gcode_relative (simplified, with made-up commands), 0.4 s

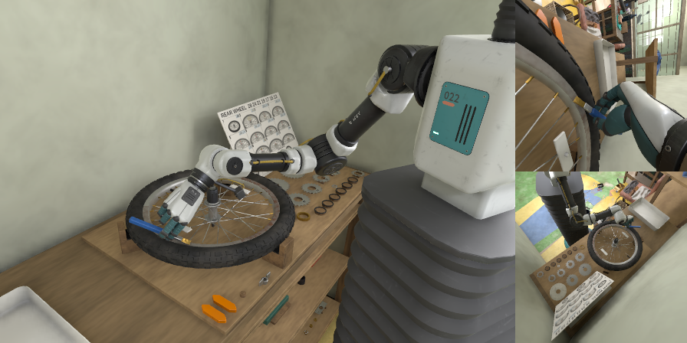R 504 -384 913, 50 -31 -81, 54 84 1, 8, tips 14 33 124, 23 56 125, 5 58 125, -10 43 56, -22 42 51. Base. Camera 645 387 1477, -40 -80 -45, -90 43 4

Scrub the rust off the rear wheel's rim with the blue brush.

G91 G1 X28.3 Y-51.0 Z0.3 A-0.3 B0.1 C-16.7 S0.0
